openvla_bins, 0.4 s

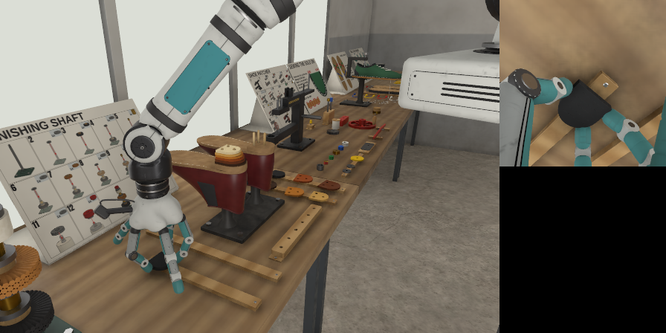R -180 187 720, 0 93 37, 69 -27 67, 44, tips 0 -30 147, 110 -36 132, 17 24 146, -17 24 146, -111 -36 131. Camera 464, -1 -93 -37

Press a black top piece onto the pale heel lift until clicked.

127 76 107 128 126 127 46 128 129 127 123 130 132 129 127 128 128 128 128 134 130 133
